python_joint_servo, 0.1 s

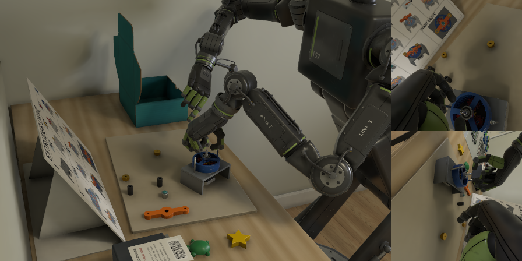R joints 62 72 -83 127 60 -33 -31, 426 -192 920, 54 -6 -84, 11 99 0, 57, tips 15 -2 124, 15 96 126, 6 43 74, -10 40 66, -21 39 59. L joints 36 13 -41 110 25 -100 33, 445 29 904, -17 -1 -99, -93 32 16, 15, tips 18 -25 107, 17 -68 108, 6 -44 64, -10 -41 58, -22 -41 52. Torso joints 445. Base. Camera 826 994 1529, -30 -83 -48, -95 32 5
right.servo_j([1.088, 1.251, -1.445, 2.218, 1.045, -0.578, -0.550])
right.gripper.move(0.057)
right.move_thumb(0.015, -0.002, 0.124)
right.move_index(0.015, 0.096, 0.126)
right.move_middle(0.006, 0.043, 0.074)
right.move_ring(-0.010, 0.040, 0.066)
right.move_little(-0.021, 0.039, 0.059)
left.servo_j([0.625, 0.232, -0.723, 1.924, 0.443, -1.745, 0.582])
left.gripper.move(0.015)
left.move_thumb(0.018, -0.025, 0.107)
left.move_index(0.017, -0.068, 0.108)
left.move_middle(0.006, -0.044, 0.064)
left.move_ring(-0.010, -0.041, 0.058)
left.move_little(-0.022, -0.041, 0.052)
torso.move(0.445)
base.move(0.000, 0.000, 0.000)

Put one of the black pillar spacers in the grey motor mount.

right.move_little(-0.021, 0.040, 0.059)
left.servo_j([0.724, 0.222, -0.736, 1.852, 0.497, -1.740, 0.526])
left.move_thumb(0.017, -0.025, 0.107)
left.move_index(0.017, -0.067, 0.108)
left.move_middle(0.006, -0.044, 0.071)
left.move_ring(-0.010, -0.040, 0.062)
left.move_little(-0.022, -0.041, 0.055)
